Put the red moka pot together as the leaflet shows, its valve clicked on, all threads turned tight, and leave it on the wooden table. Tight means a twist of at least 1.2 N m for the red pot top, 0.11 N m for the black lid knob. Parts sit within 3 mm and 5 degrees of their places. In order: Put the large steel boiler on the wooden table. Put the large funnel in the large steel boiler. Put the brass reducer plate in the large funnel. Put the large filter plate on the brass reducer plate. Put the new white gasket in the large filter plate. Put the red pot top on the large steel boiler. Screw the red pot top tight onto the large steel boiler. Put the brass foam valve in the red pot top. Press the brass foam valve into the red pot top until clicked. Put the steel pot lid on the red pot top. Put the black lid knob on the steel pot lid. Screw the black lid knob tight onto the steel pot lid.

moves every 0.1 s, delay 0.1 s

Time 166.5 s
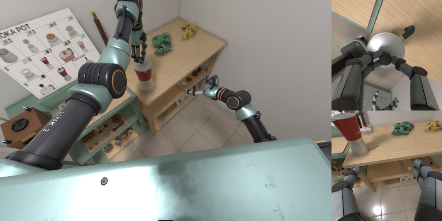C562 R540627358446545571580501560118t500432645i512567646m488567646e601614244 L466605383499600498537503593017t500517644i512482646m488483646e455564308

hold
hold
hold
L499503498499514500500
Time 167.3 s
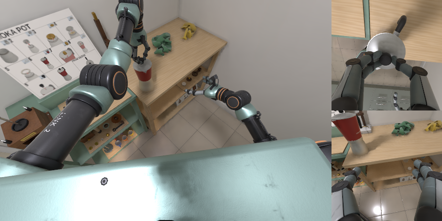C562 R540627359446545571580501560118t500432645i512567646m488567646e601614245 L466605384498600499581503558017t500517645i512482646m488483646e455565308

L499503498500556500500
L499503498500556500500
L498503498500557500500
L498503498499556500500
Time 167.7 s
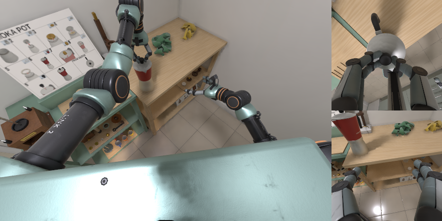C562 R540627359446545571580501560118t500432645i512567646m488567646e601614245 L466605383497600501600503491017t500517645i512482646m488483646e456567307

L498503499499556500500
L498503499500556500500
L498503499500556500500
L498503499500556500500
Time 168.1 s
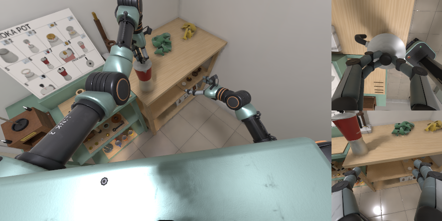C562 R540627359446545571580501560118t500432645i512567646m488567646e601614245 L466605383498600503551503414017t500517645i512482646m488483646e456570306

L498503499500555500500
L499503499500556500500
L499503500499557500500
L499503500499556500500
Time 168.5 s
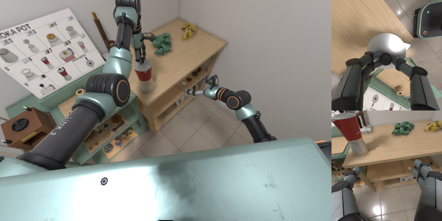C562 R540627359446545571580501560118t500432645i512567646m488567646e601614245 L466605383500600503482503402017t500517645i512482646m488483646e456571306

L499503500500556500500
L500503500500556500500
L500503500500555500500
L500503500500556500500
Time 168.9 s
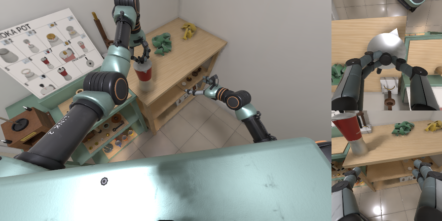C562 R540627359446545571580501560118t500432645i512567646m488567646e601614245 L465605384502600502416503446017t500517645i512482646m488484646e455570307

L501503499499556500500
L501503499499557500500
L501503499500557499500
L501503499500556499500
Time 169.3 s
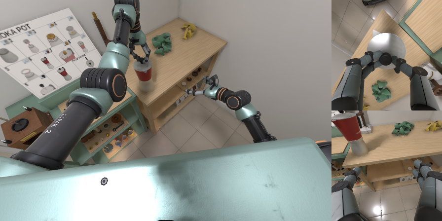C562 R540627359446545571580501560118t500432645i512567646m488567646e601614244 L465605384502600499406503534017t500517645i512482646m488484646e454567308

L501503499500556500500
L502503498500556500500
L502503498500554500500
L501503498499548500500
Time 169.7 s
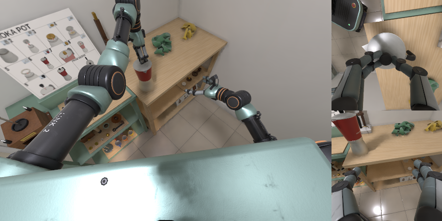C562 R540627359446545571580501560118t500432645i512567646m488567646e601614244 L466605384501600498460502592017t500517645i512482646m488484646e454564308

L501503498499537500500t500481492i500516494m500516494
L501502498500521500500t500494498i500506498m500506498
Lt500501500i500499500m500499500
Lt500502500i500498500m500498500
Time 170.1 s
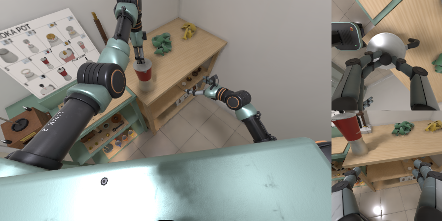C562 R540627359446545571580501560118t500432645i512567646m488567646e601614244 L466605384500600498494502600019t500518645i512481646m488483646e454563308

L500502498
hold
L499500498500498500500t500502500i500498500m500498500
L499498498500487500500
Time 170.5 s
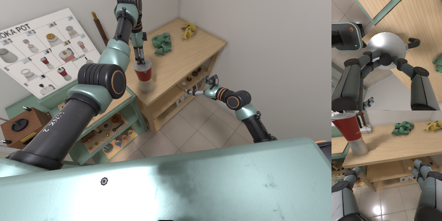C562 R540627358446545571580501560118t500432645i512567646m488567646e601614244 L466606384500600497493503600023t500520645i512479646m488481646e454564308

L499497498500473500500
L498497498500459500500
L498498498500450500500t500501500m500499500
L498499498500446500500t500502500m500498500
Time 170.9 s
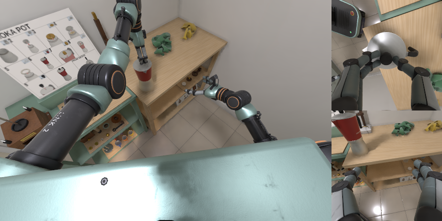C562 R540627358446545571580501560118t500432645i512567646m488567646e601614244 L466605384501600498441503581026t500522645i512478646m488479646e454564308

L498499497500444500500
L499499497500445500500
L499499498501446500500
L499499498501446500500m500500501
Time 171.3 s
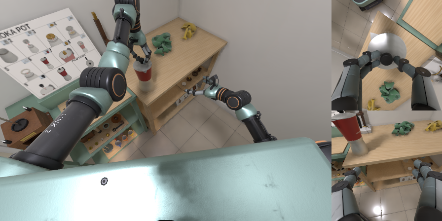C562 R540627358446545571580501560118t500432645i512567646m488567646e601614244 L466605383502600499402502522029t500524645i512478646m488478646e454566307

L499499497500444499500
L499499497500444499500
L499499497500444500500
L499500498500444500500
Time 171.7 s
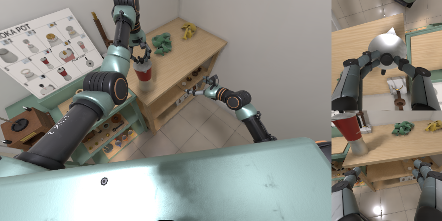C562 R540627358446545571580501560118t500432645i512567646m488567646e601614244 L466605383502600502424503435029t500524645i512478646m488478647e455570306

L500499498500445500500
L500499498500445500500
L500499498500445500500
L499499499500444500500
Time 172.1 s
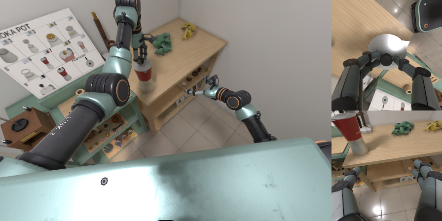C562 R540627358446545571580501560118t500432645i512567646m488567646e601614244 L466605383500600503497503400029t500524645i512478646m488478647e456571306

L500499499500445500500
L500499498500446500500
L500499498501445500500
L500499499501444500500
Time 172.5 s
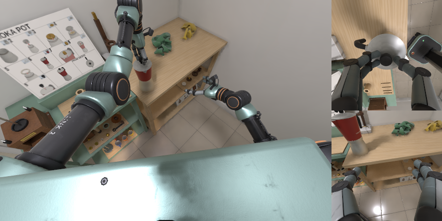C562 R540627358446545571580501560118t500432645i512567646m488567646e601614244 L466605383498600502571503429029t500524645i512478646m488478647e456570306

L500499499500444500500
L499499499500444500500
L499499499500444500500
L499498499500446500500
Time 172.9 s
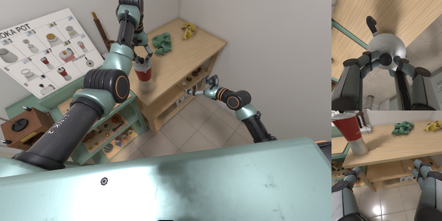C562 R540627358446545571580501560118t500432645i512567646m488567646e601614244 L466605383497600500600503505029t500524645i512478646m488478647e456567307

L499499499501445500500
L499499499501445500500
L499499499500446500500
L498498499500454500500
